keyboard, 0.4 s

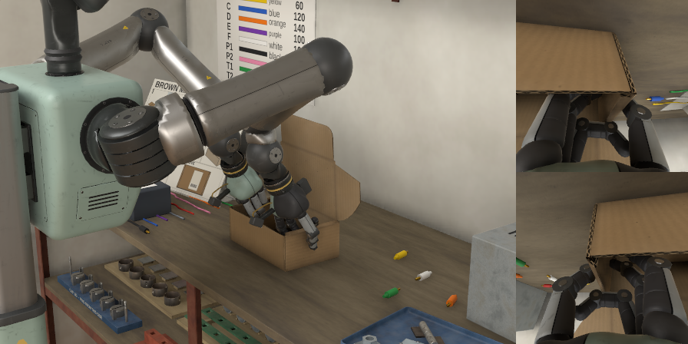R 104 685 1697, 41 90 17, -50 6 86, 10, tips 0 -9 146, 23 30 148, 0 18 148, -23 -24 90. L -11 693 1879, 30 90 33, -59 -10 80, 5, tips 0 16 148, 23 -6 142, 0 -6 147, -23 25 82. Base. Camera 1591, 0 30 96, 100 1 0

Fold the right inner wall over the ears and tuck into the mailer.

R> f3 k1 x10 middle 0 -4 -1 ring 0 -1 -4 L> x5
